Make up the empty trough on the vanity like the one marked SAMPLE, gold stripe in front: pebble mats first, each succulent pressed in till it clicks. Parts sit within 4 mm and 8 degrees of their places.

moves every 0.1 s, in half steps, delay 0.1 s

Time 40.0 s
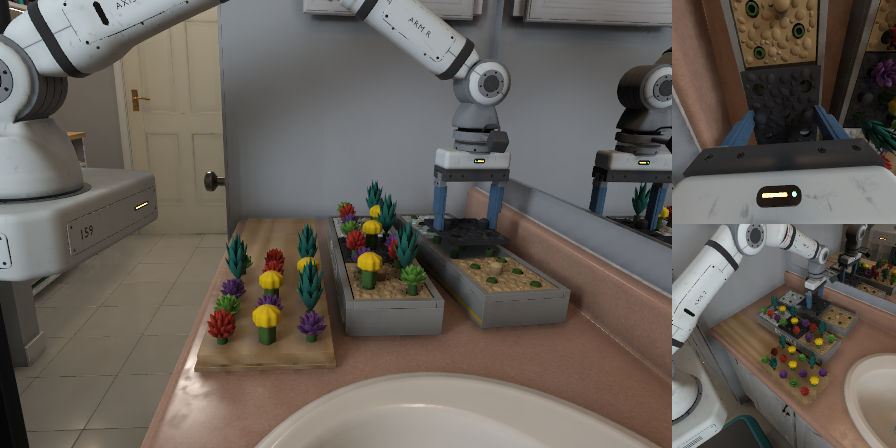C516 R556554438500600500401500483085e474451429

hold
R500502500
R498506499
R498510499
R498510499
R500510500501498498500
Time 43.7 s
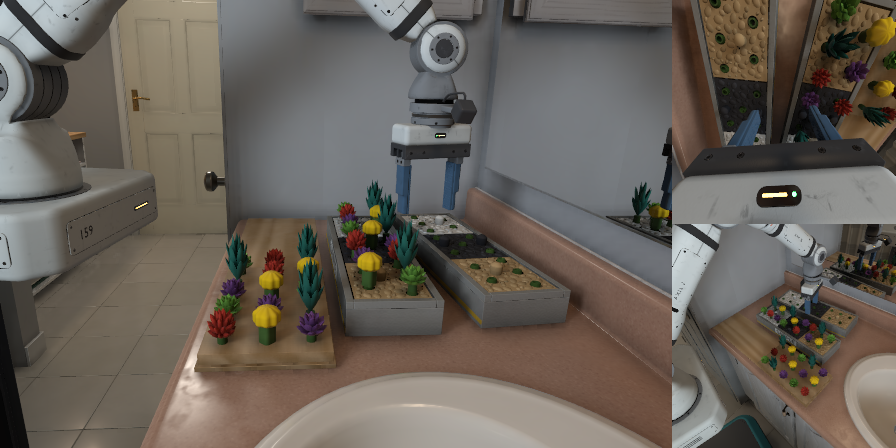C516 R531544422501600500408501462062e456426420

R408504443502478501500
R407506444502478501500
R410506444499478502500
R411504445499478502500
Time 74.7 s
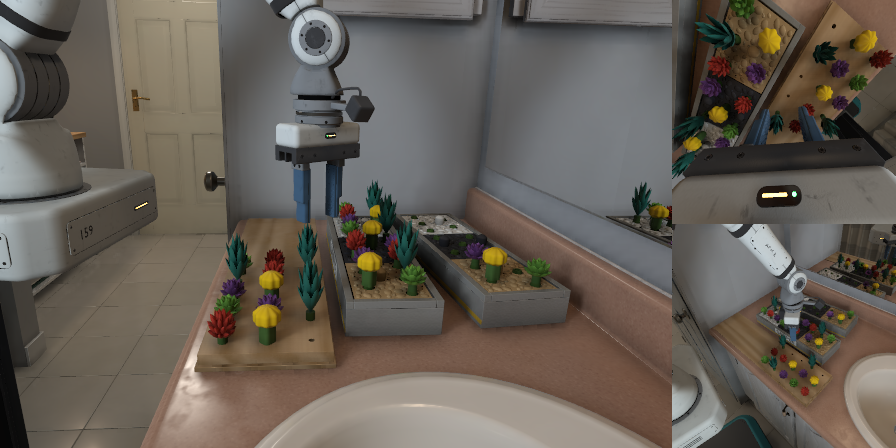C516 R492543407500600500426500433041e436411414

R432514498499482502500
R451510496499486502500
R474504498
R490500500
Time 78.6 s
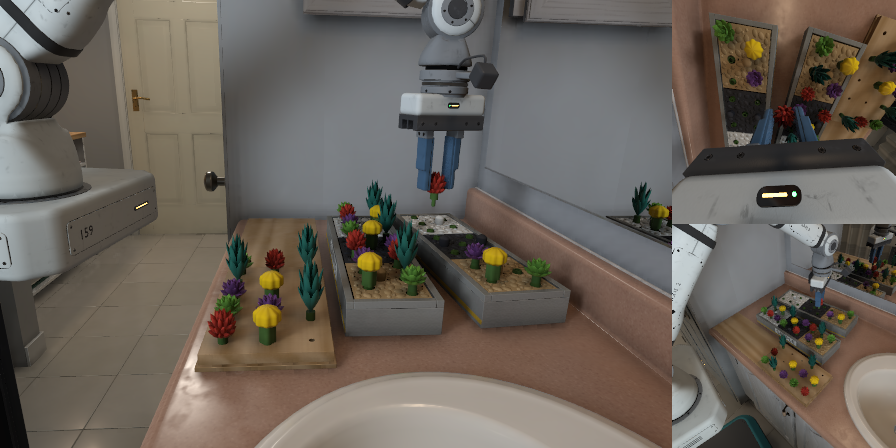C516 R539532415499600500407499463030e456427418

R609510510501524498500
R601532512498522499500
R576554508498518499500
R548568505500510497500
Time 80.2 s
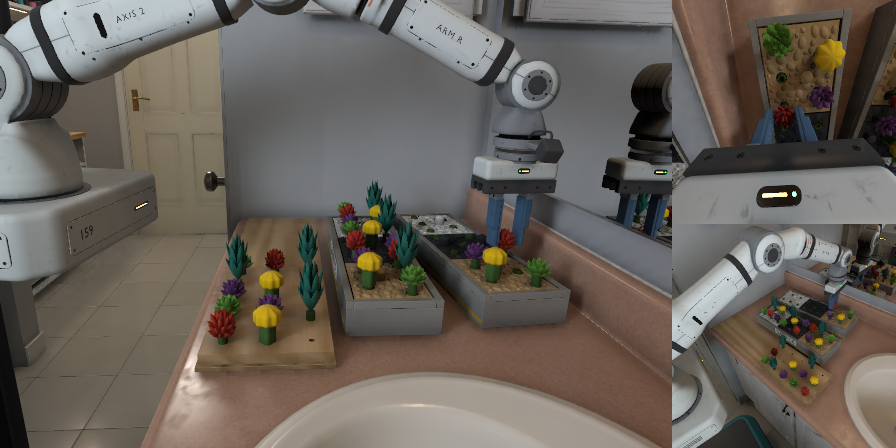C516 R566555419500600500401500483030e479462419

R500500500
hold
R500500500
R500510500
R500520500
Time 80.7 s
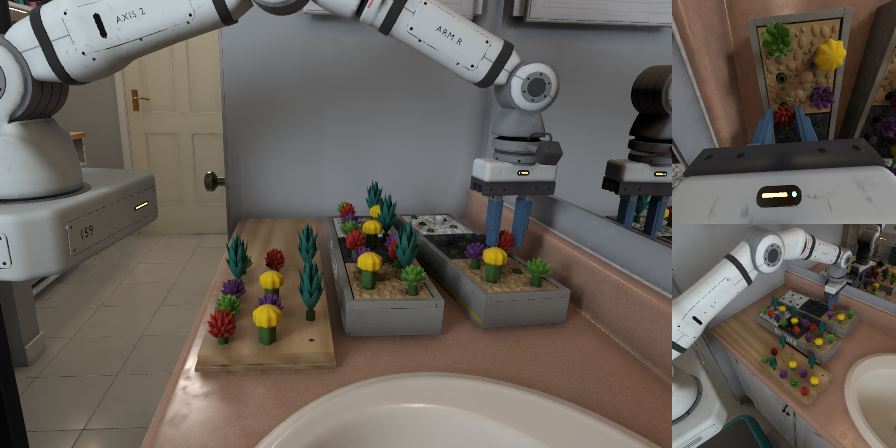C516 R566556419500600500401500483030e479462419

R500522500
R500522500
R500524500
R500522500
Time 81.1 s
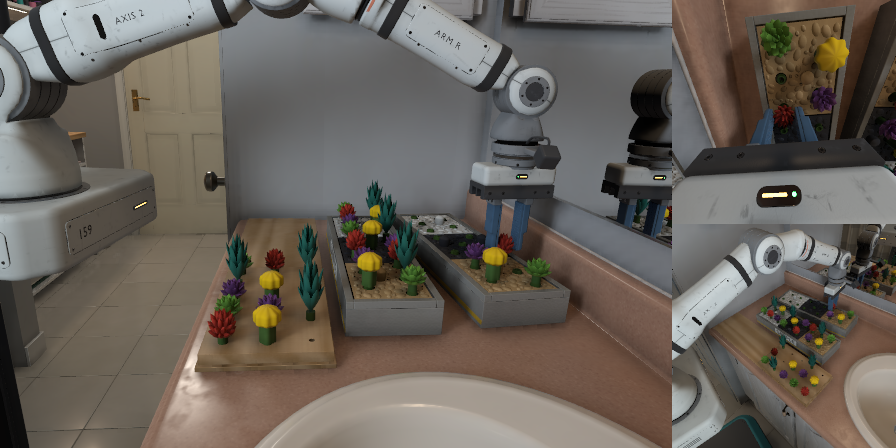C516 R566557419500600500401500483030e480463419

R500510500
R500500500
R500498500
hold
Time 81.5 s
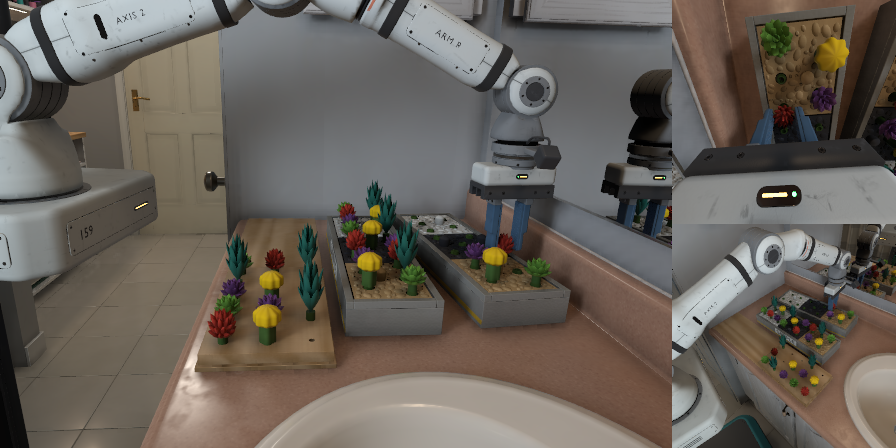C516 R566557419500600500401500483030e479462419

hold
R500496500500500500511
hold
hold
R498500499
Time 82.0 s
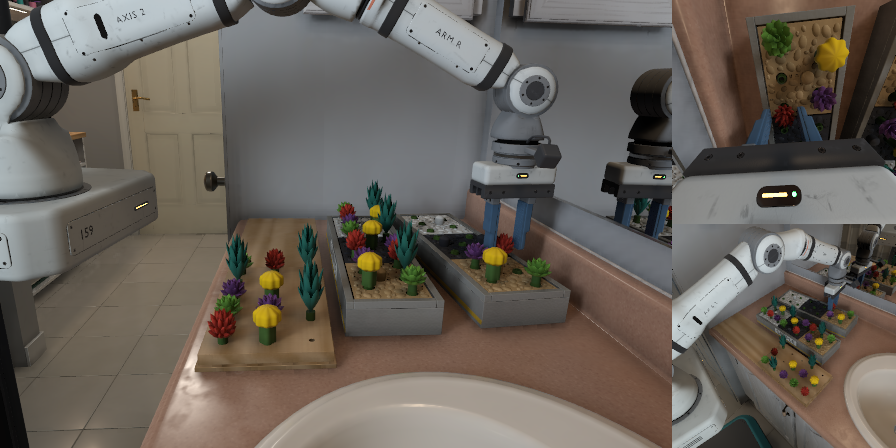C516 R566556419500600500401500483041e479462419

hold
hold
hold
R500470500
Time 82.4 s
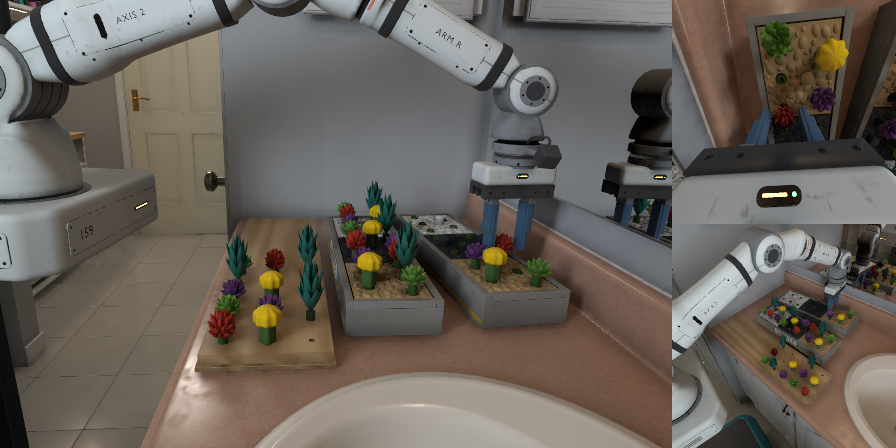C516 R566557419500600500401500483041e479462419

R494442498500498500500
R477420491500494500500
R456420483500488500500
R431438472500482500500
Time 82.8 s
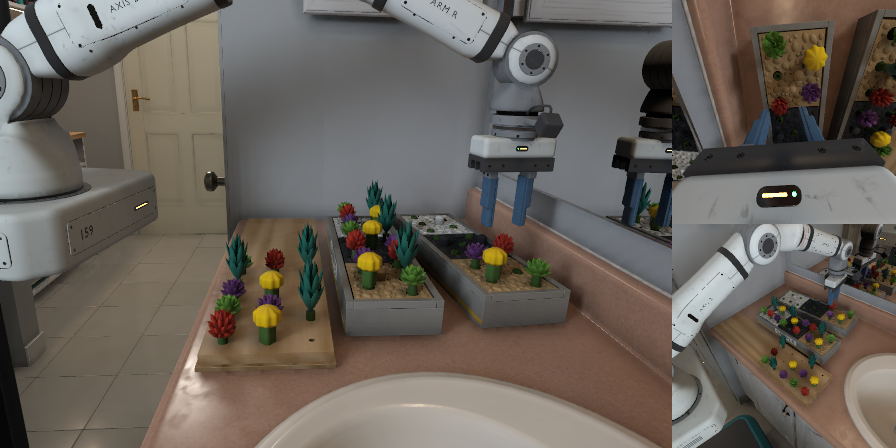C516 R561542417500600500402500479041e474450418

R412462465500476500503
R404482462500474500500
R402492461499474502500
R401500460499474502500
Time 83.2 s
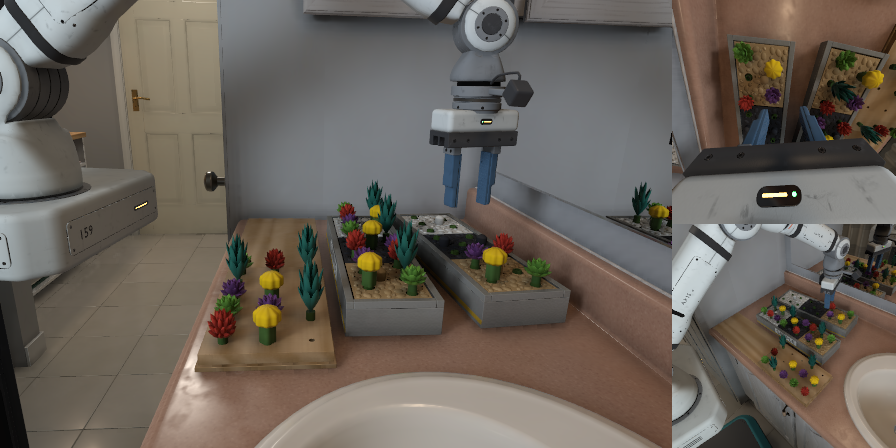C516 R545537410501600500407501464044e464436415

R401500460502472501500
R401498460502472501500
R402498461499474502500
R402498461499474502500
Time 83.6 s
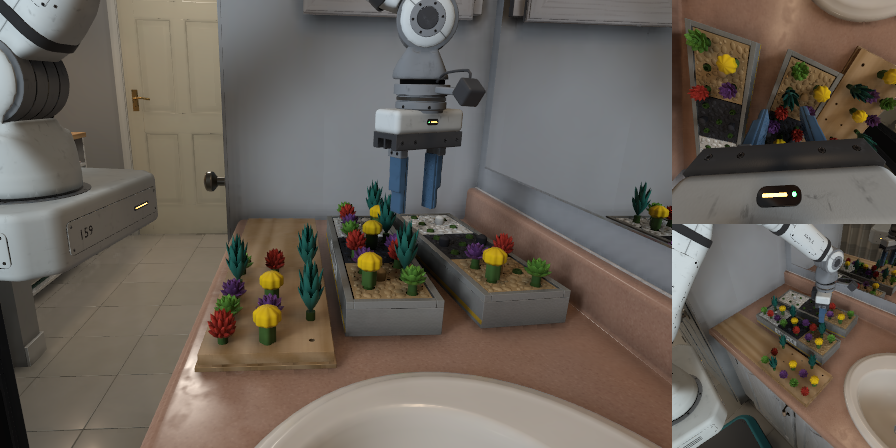C516 R522537399501600500417501444044e449420410

R402500461499472502500
R401500460500472500500
R401500460500474500500
R402502461499474502500
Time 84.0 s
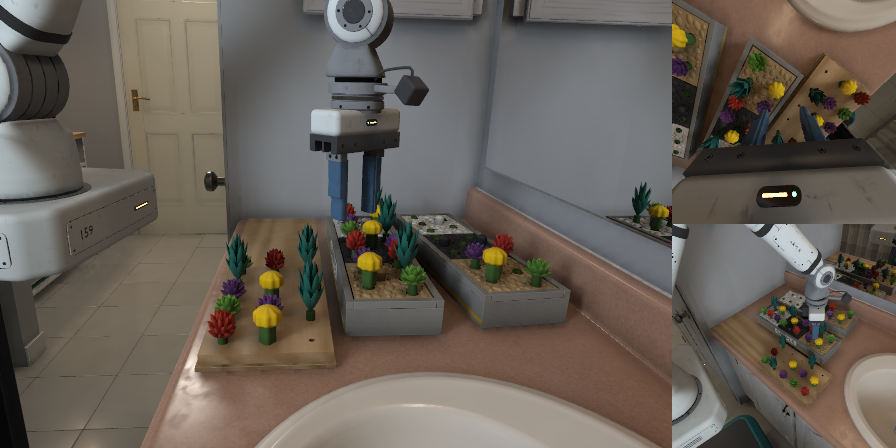C516 R501537391501600500430501428044e436412407

R406506463499474502500
R416518466499476502500
R431528472499482502500
R456536483500488503500
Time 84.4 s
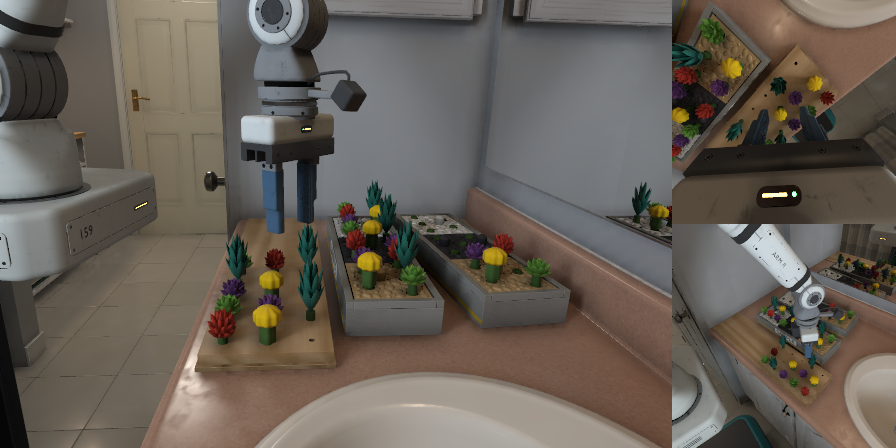C516 R485540384501600500442500418044e429409404

R479536492502494501500
R492524497500498500500
hold
hold
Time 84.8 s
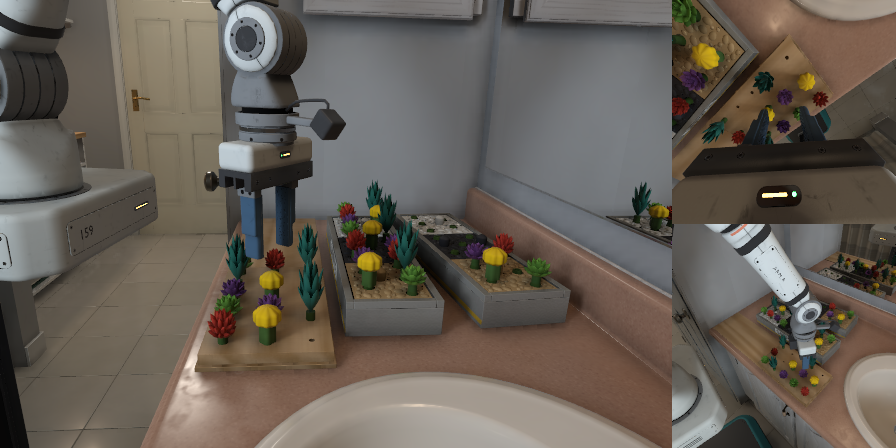C516 R481546382500600500446501416044e431410401

hold
R500538497
R498574496
R500586497
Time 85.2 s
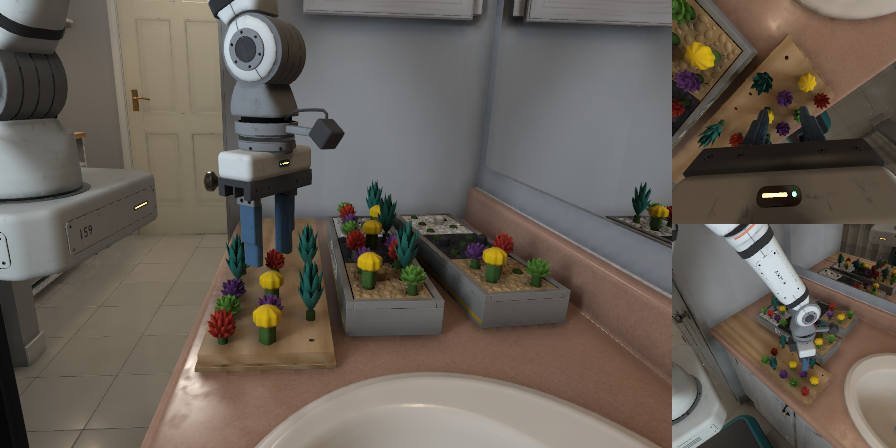C516 R480551382500600500446500416044e433412401

R500570500
R497546500
R500526500
R500512500
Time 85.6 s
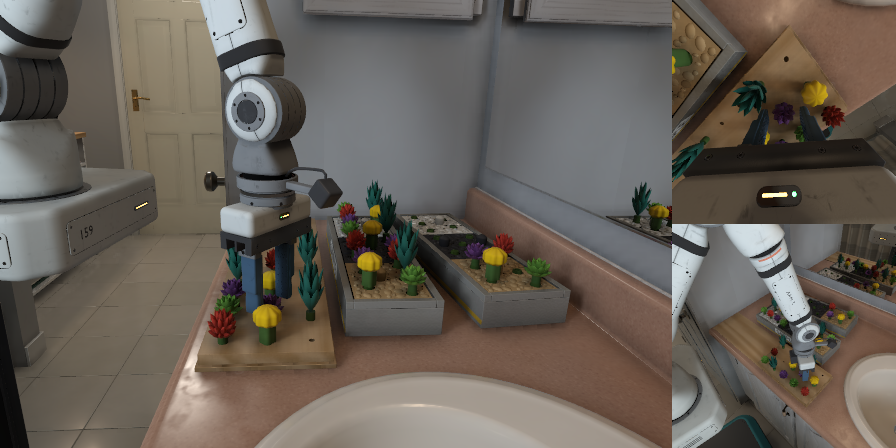C516 R480565381500600500446500416044e445421396

hold
hold
R500498500500500500460
R500500500500500500460
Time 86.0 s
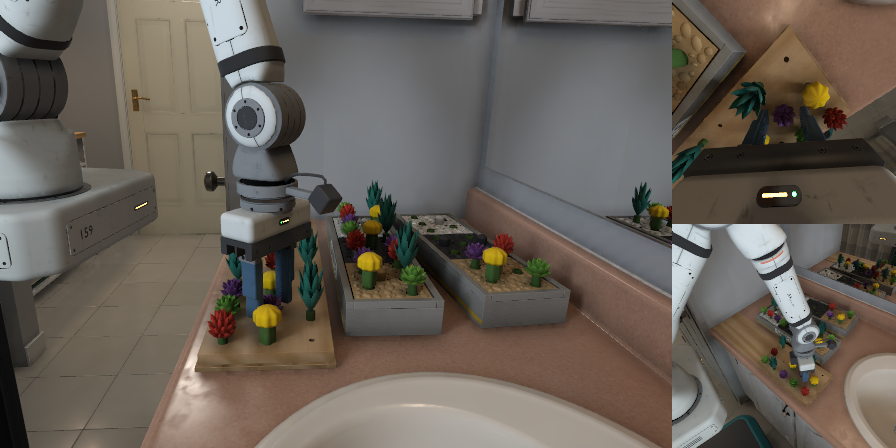C516 R480565381500600500446500416044e445421395

R500500500500500500460
R500500500500500500490
R500500500500500500490
R500500500500500500490
R500500500500500500490
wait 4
R500472500
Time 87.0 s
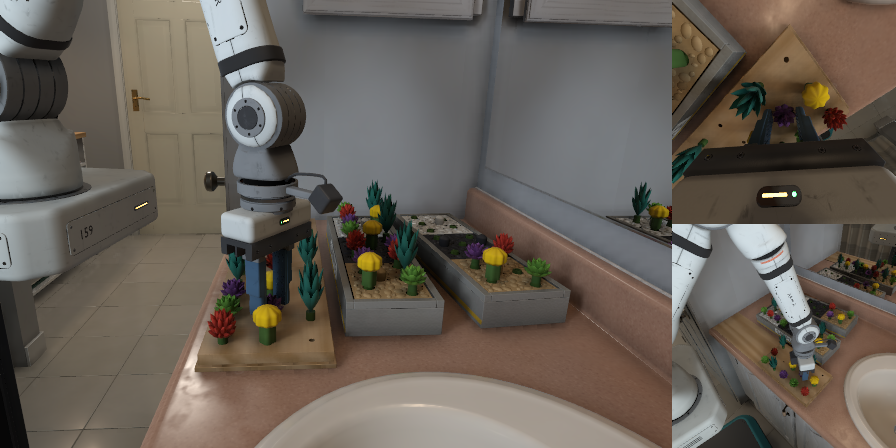C516 R480565381500600500446500416033e445421395

R500440500
R500410500
R502400501
R516398509500504500500
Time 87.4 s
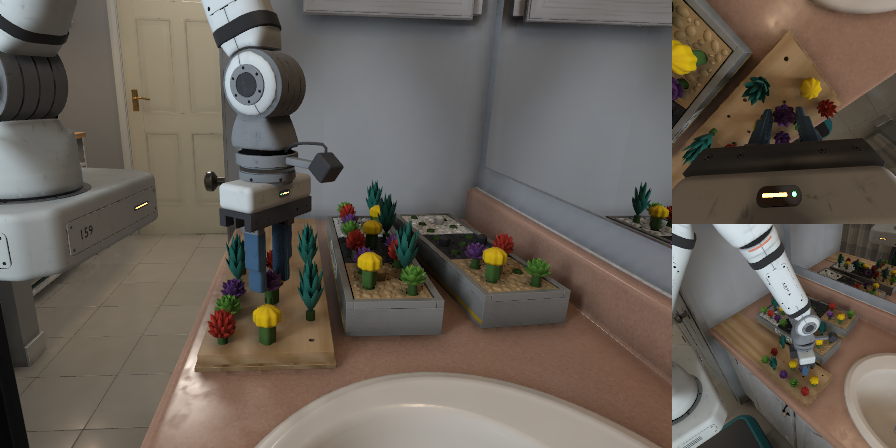C516 R481551381501600500446500416033e433412401

R531404518500510500500
R558424530500516503500
R578446540502520501500
R592472547500524500500
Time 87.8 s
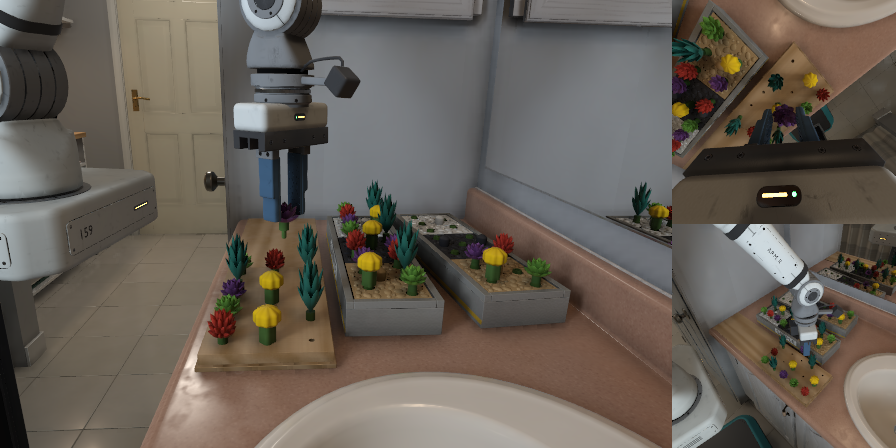C516 R489533386500600500439500421033e428408407

R594490551500526500500
R595498553500528500500
R597498551501528498500
R597498551501526498500
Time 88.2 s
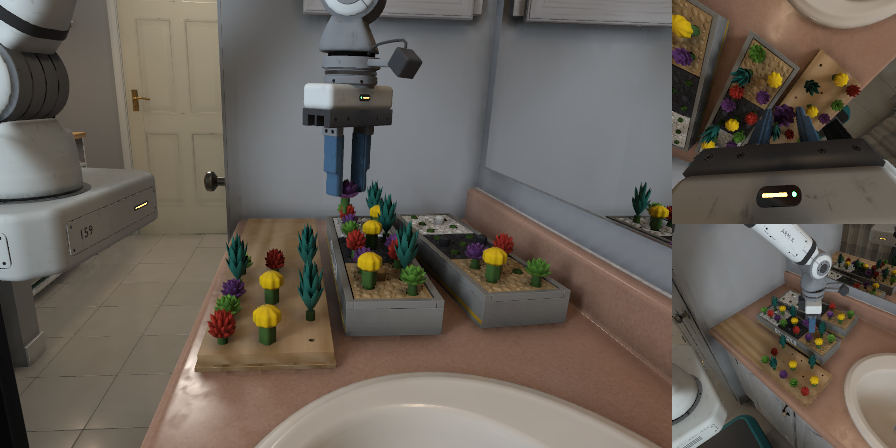C516 R509530397499600499425499434033e439413411

R597498551501526498500
R597498551501526498500
R597498551501526498500
R597498551500526500500
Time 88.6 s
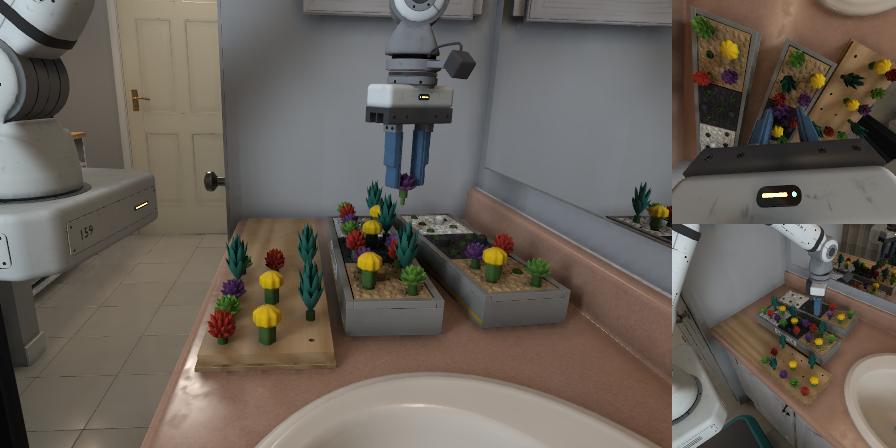C516 R526530407499600500415500448033e449420414

R597500551500526500500
R597502551500526497500
R594506551500526497500
R589524548501526498500
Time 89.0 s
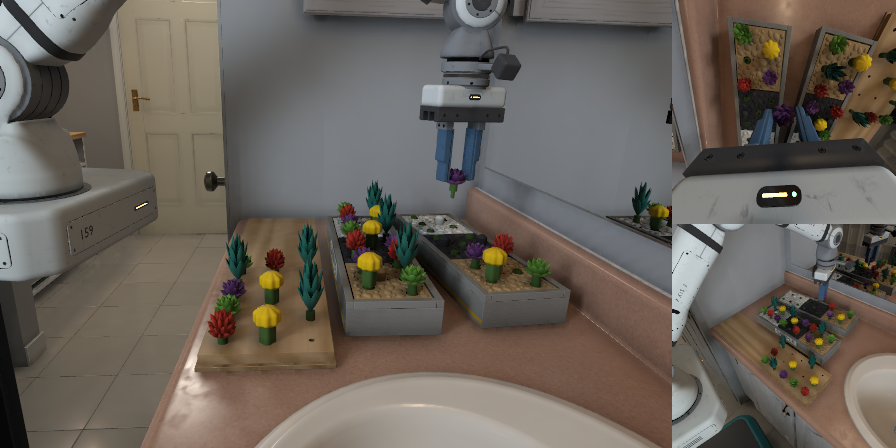C516 R547530419499600500406499466033e462432419

R581546542501522498500
R559564531500516500500
R533570519498510499500
R514562508
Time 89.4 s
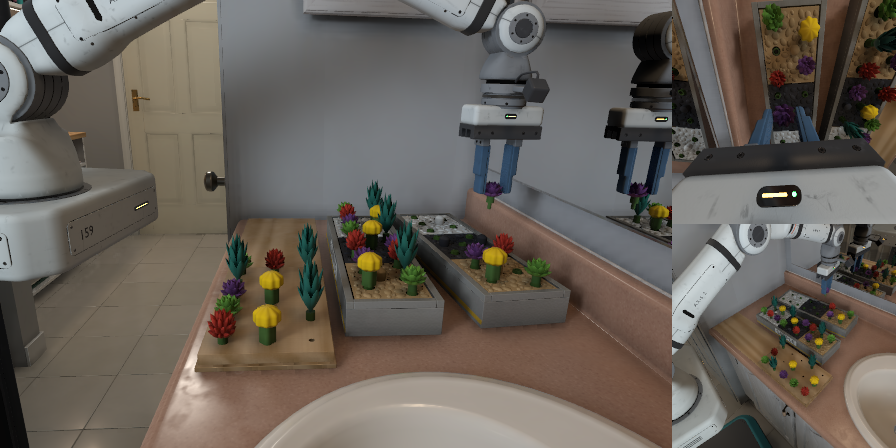C516 R563540428499600500402499482033e476454424

R506546502
R502524501501500498500
hold
hold
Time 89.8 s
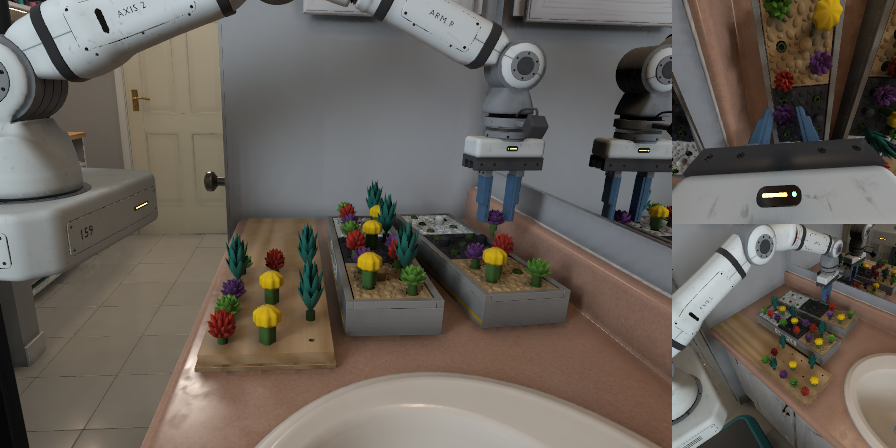C516 R565549429500600500401500483033e477457425

hold
R500516500
R502530501
R502534501
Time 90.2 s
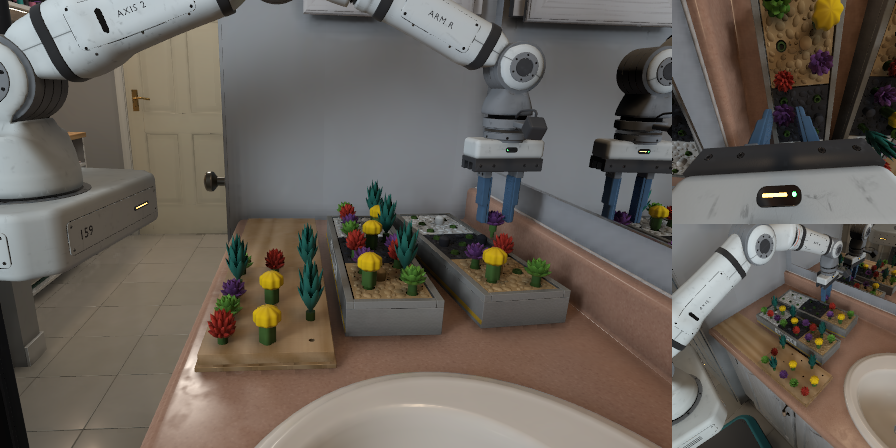C516 R565549429500600500401500483033e477458425

R500526500
R498514499
hold
hold
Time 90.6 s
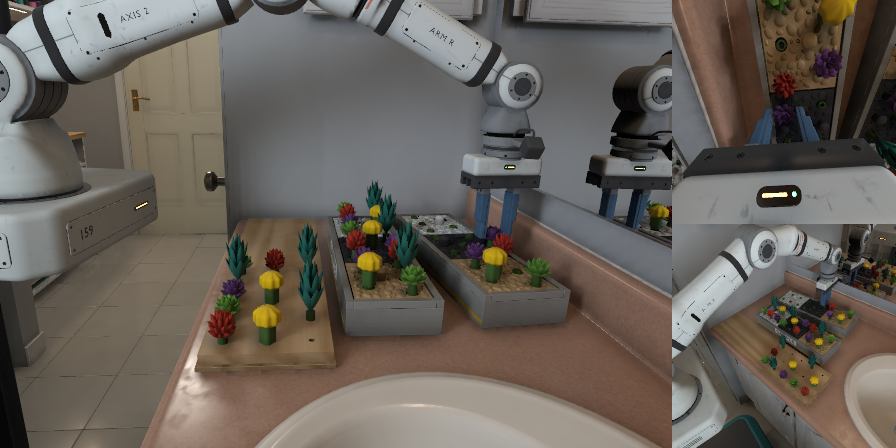C516 R565555429500600500401500483033e479461425

R500510500
R500520500
R500522500
R500524500
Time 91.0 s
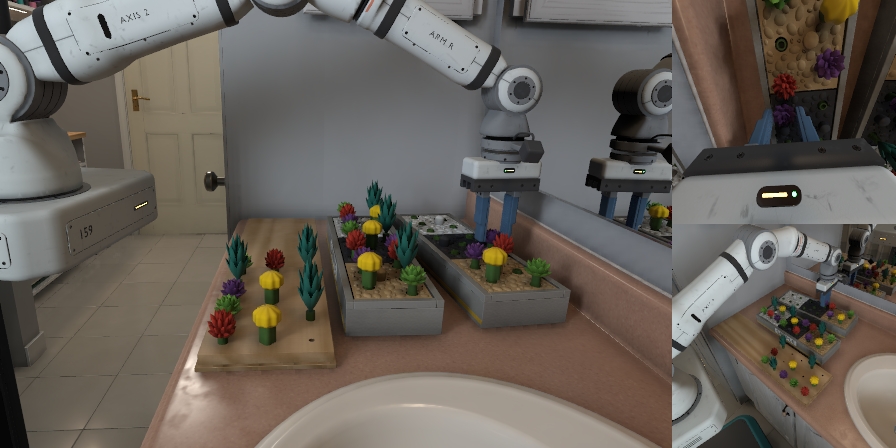C516 R565556429501600500401501483033e479462425

R500524500
hold
R498510499
R498500499
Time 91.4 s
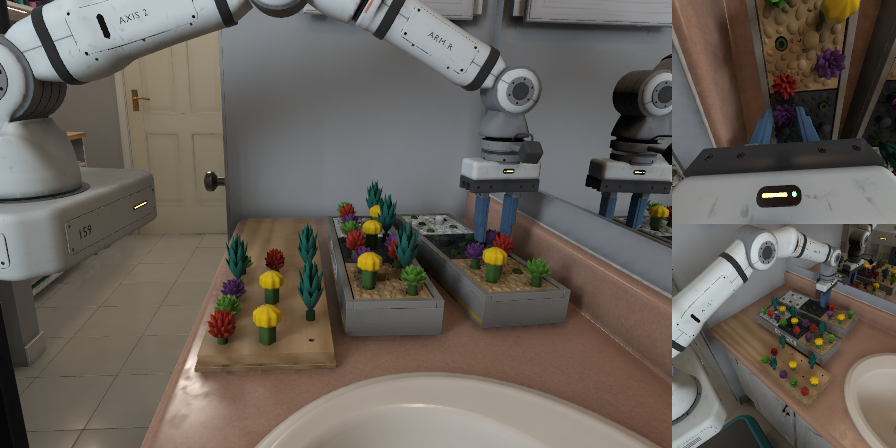C516 R565557429501600500401501483033e479462425

R498498499
hold
hold
R500496497500500503511
hold
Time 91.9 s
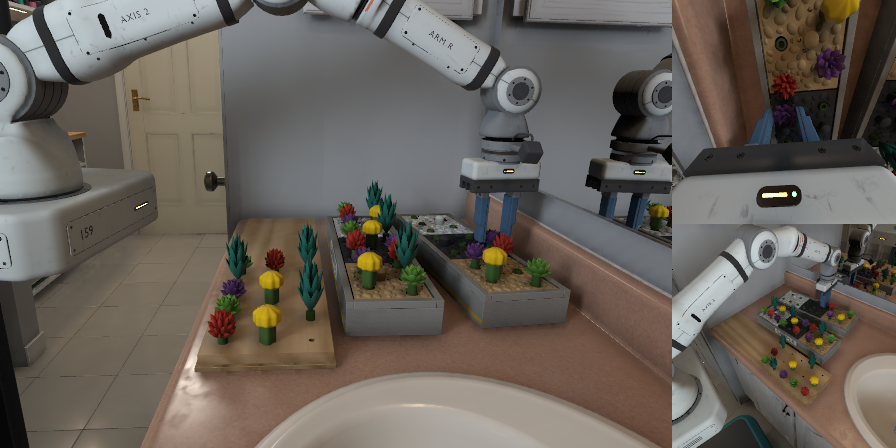C516 R565557429501600500401501483033e479461425

R500498500
hold
hold
hold
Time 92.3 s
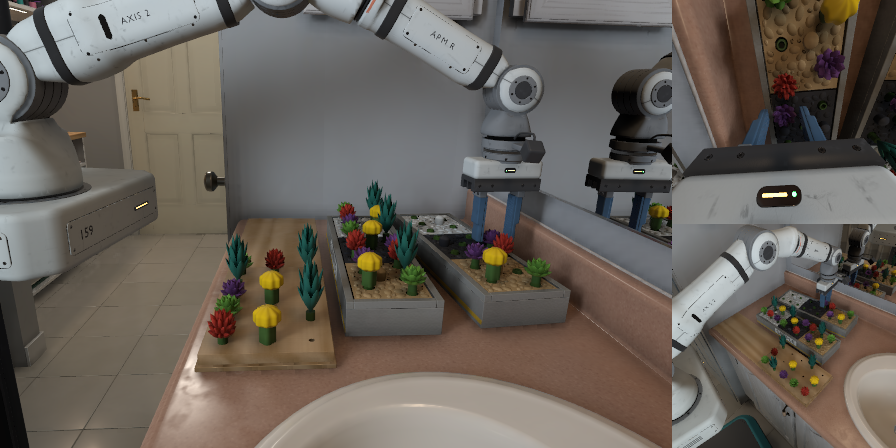C516 R565556429500600500401500483044e479462425

R498470499
R493440500
R474418498498494499500
R451418496500486500500
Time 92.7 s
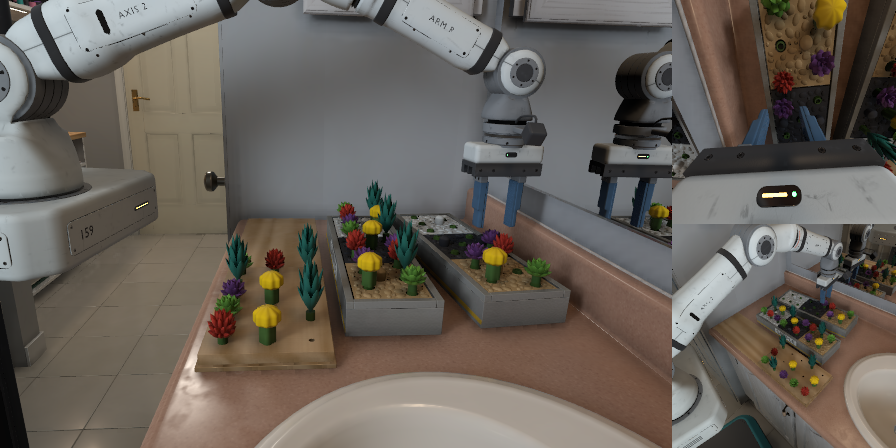C516 R564548429500600500402500483044e477458424

R426438493500480500500
R403468491500474500497
R393494491500472500500
R390506491502472501500
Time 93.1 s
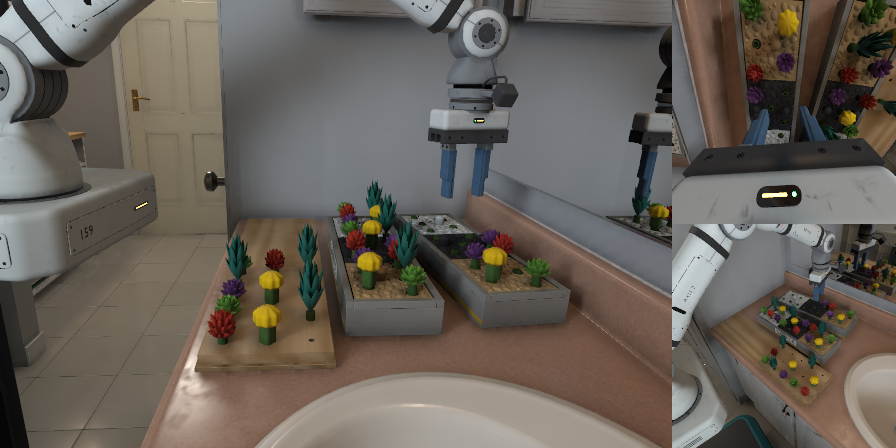C516 R547538427501600500406501467044e466438424

R391512490500472503500
R391512490499470502500
R391512490499470502500
R391512490500470500500
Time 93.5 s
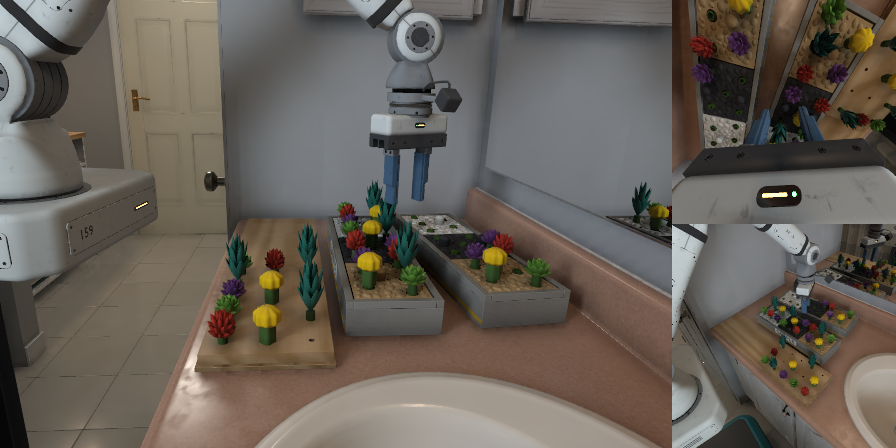C516 R525540425501600500415501447041e453424422

R391512490500472500500
R390512491499472502500
R390512491500470503500
R393512491500470503500
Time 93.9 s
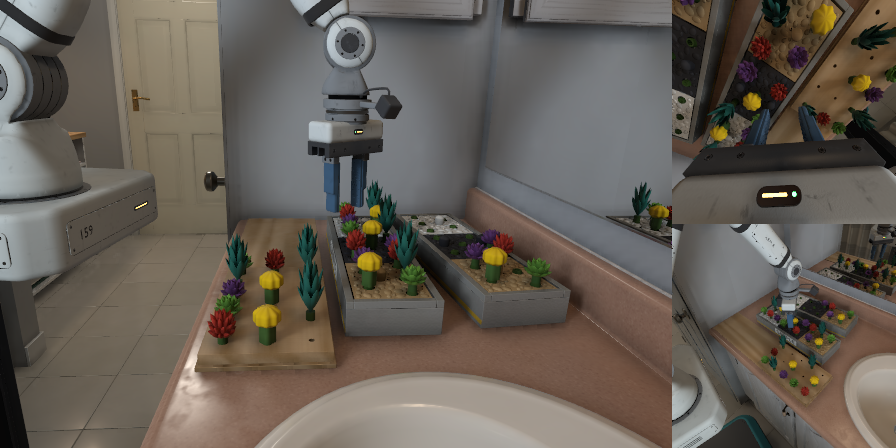C516 R502543422501600500428500431041e441414421

R403510491500474500500
R416508493500478500500
R435506494499484502500
R452506495499488502500
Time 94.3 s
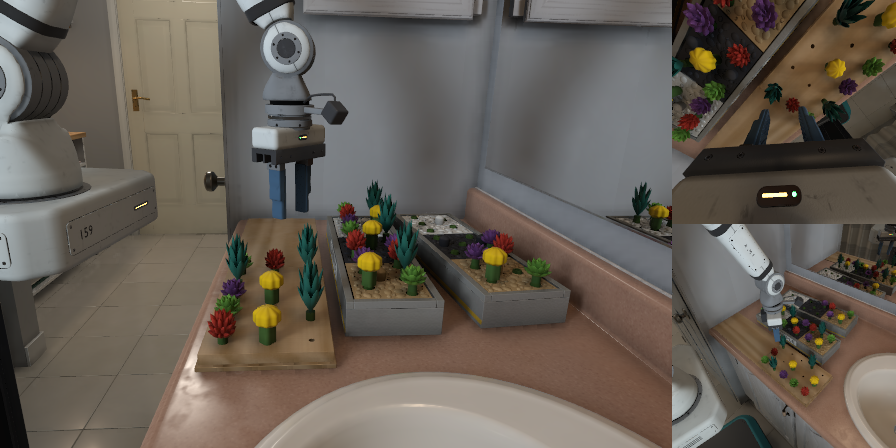C516 R482545420501600500442501419041e431409420

R474504498
R490502500502498501500
hold
hold
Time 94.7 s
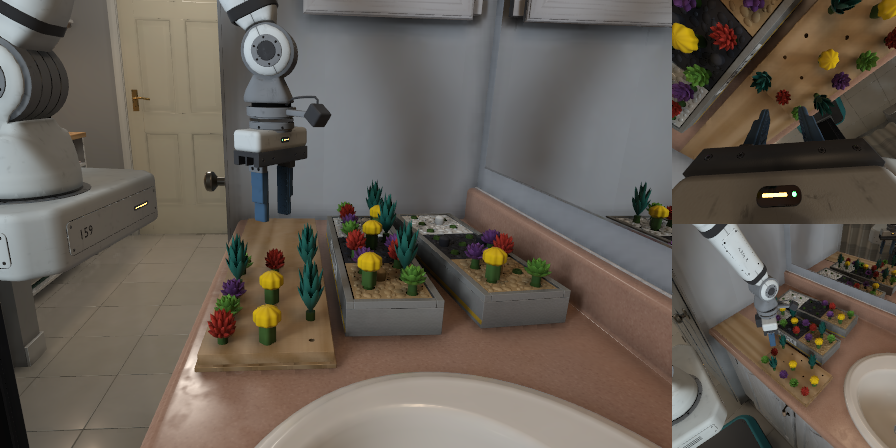C516 R477546420500600501445501416041e429407420

R502536501
R503572502
R503586502
R502572501
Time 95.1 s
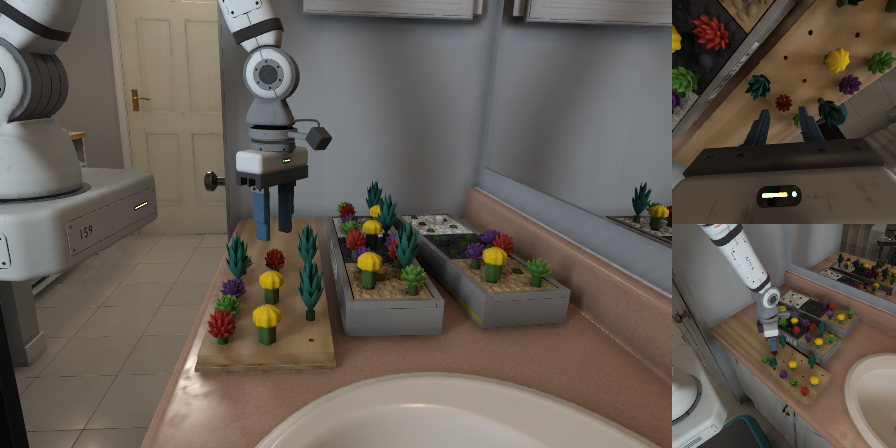C516 R478556420500600501445500416041e436411420

R499546502
R500526500
hold
hold
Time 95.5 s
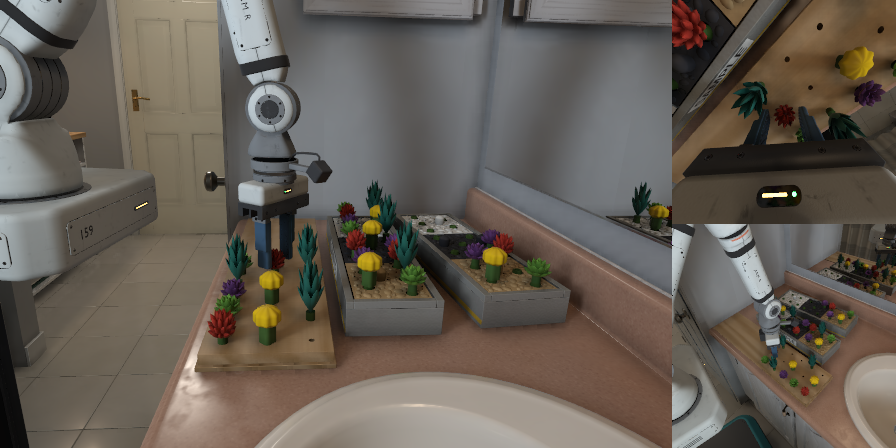C516 R478565420500600501445500416041e447418420

R500500500
R500500500498500499460
hold
hold
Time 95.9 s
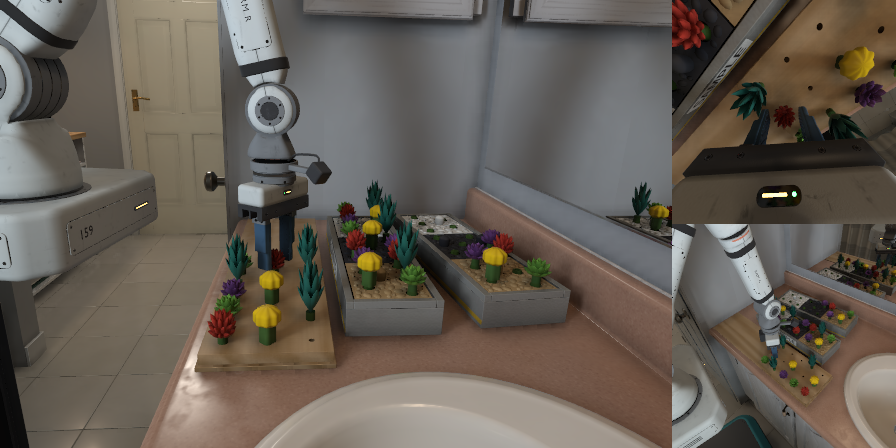C516 R478565420500600500445500416040e447418420

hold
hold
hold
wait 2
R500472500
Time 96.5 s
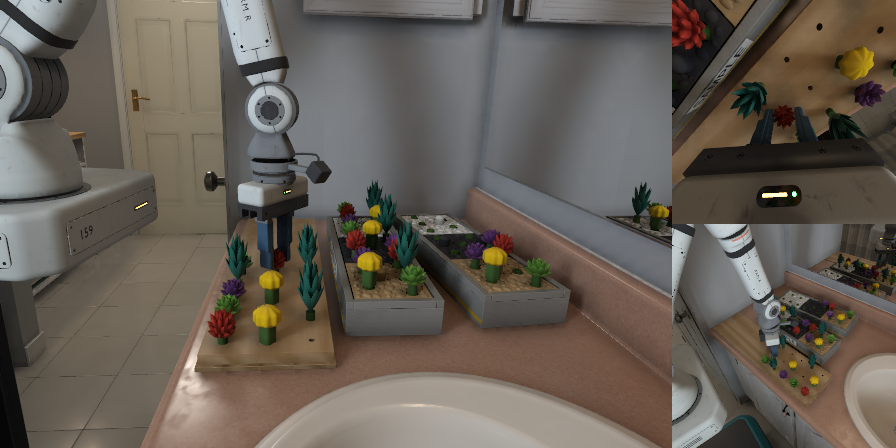C516 R478565420500600500445500416030e446418420

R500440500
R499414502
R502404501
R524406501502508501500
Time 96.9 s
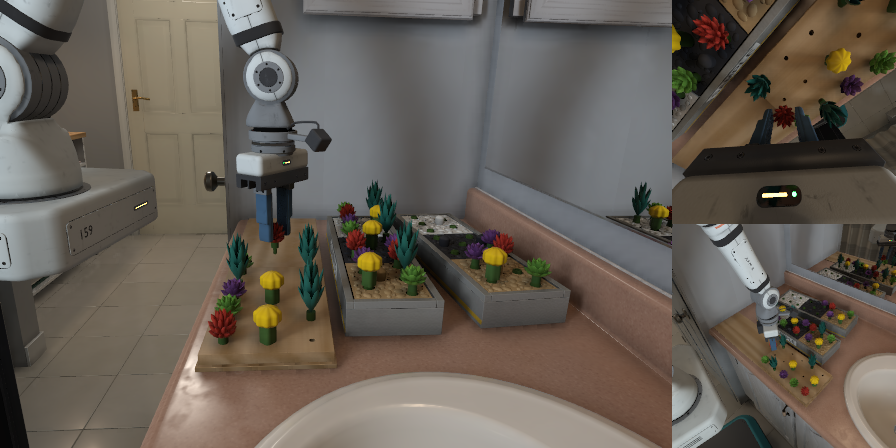C516 R478552420501600500445500416031e437411420

R548418503502516501500
R576450504500524503500
R597482506499530502500
R608502508500534500500
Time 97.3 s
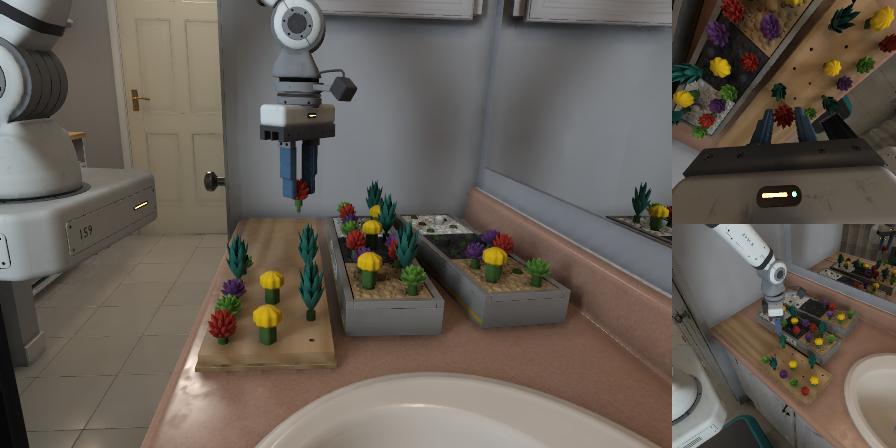C516 R490537421500600500435500424030e428407420

R608508508500536500500
R606508508501536498500
R606508508500536497500
R606508508498534499500
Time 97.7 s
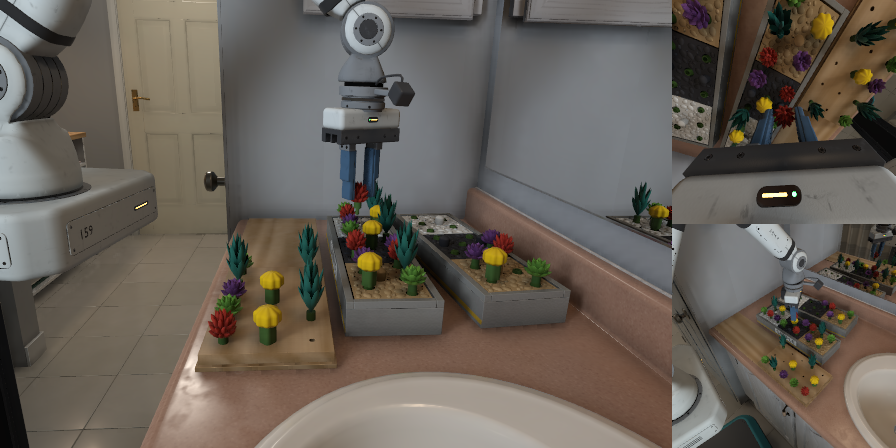C516 R512538423499600500417500444030e442415421

R607508509498534499500
R608510508501534498500
R604514507501534498500
R591520505501530498500
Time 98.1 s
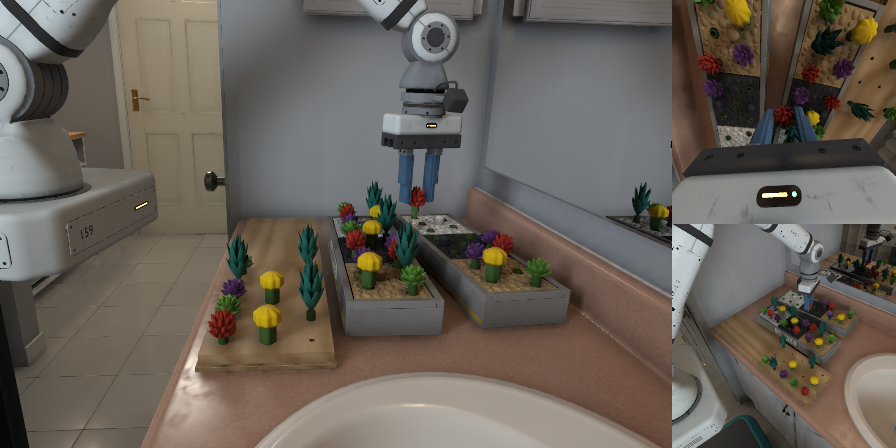C516 R537541426499600500405499469030e460430423

R575528506500526497500
R552532503498518499500
R529532501500510500500
R512520501
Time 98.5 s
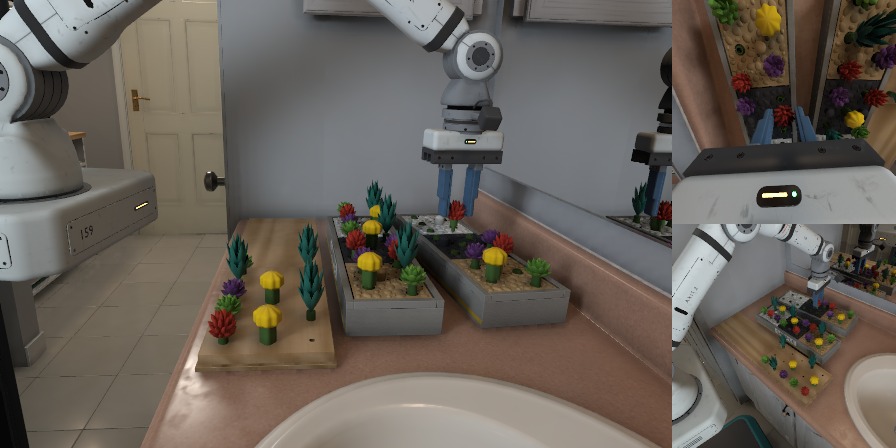C516 R549547427499600500401499483030e469442423

R503508500
hold
hold
R500514500
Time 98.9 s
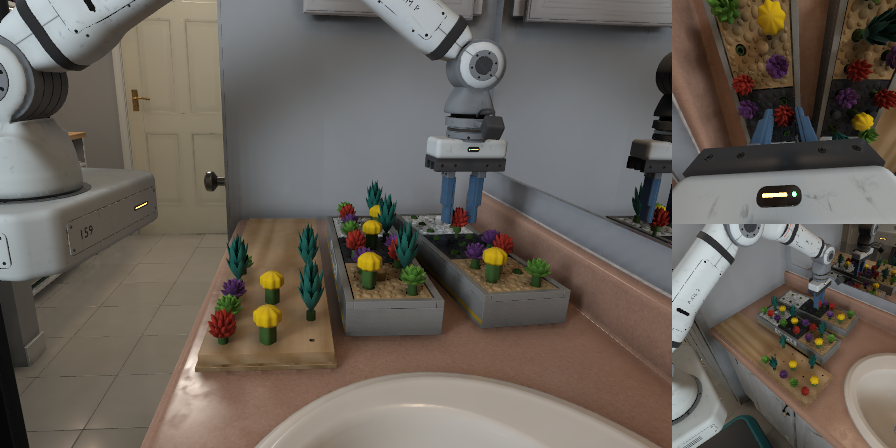C516 R550549427500600500401500483030e469442423

R500528500
R500534500
R500526500
R499514502
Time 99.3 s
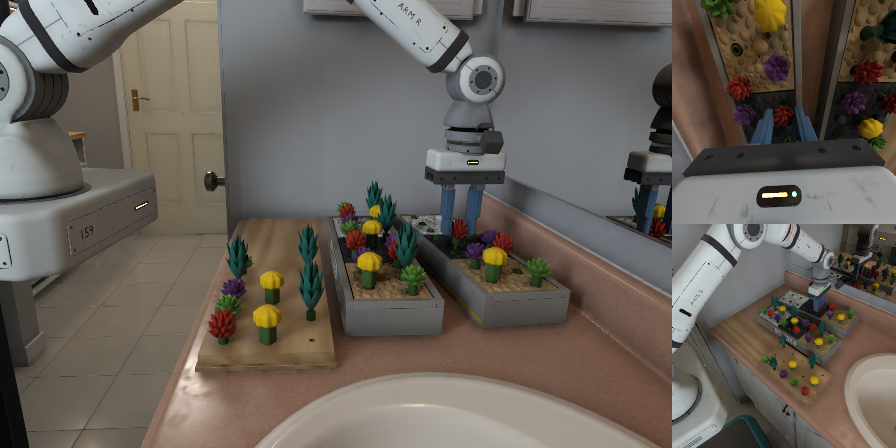C516 R550554427500600500401500483030e471445423

hold
hold
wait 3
R500510500
R500520500
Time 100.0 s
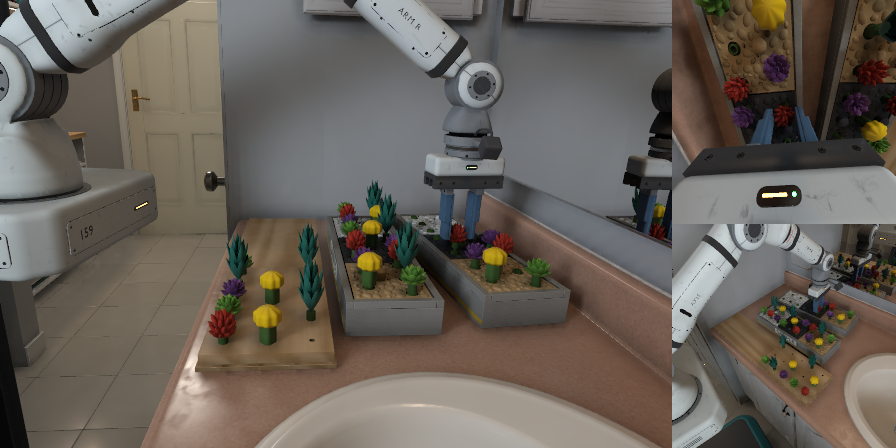C516 R550555427500600500401500483030e471446423

R500522500
R500522500
R500522500500500500500
hold
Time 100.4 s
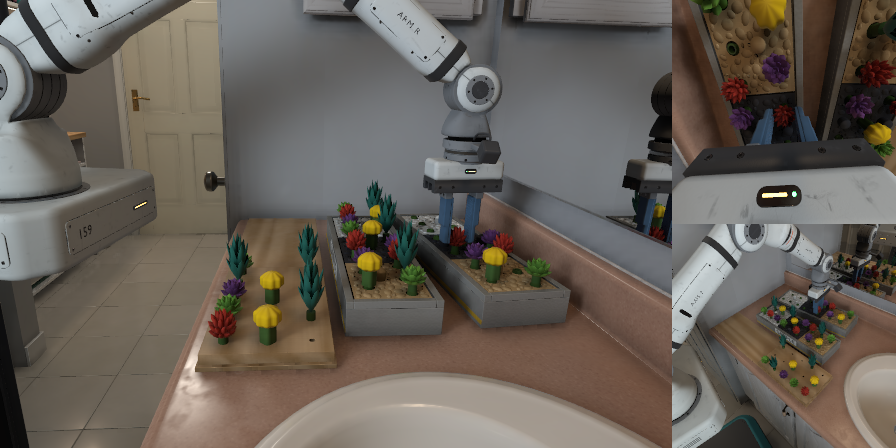C516 R550557427500600500401500483030e472447423

R500510500
R498500499
R498496499
hold
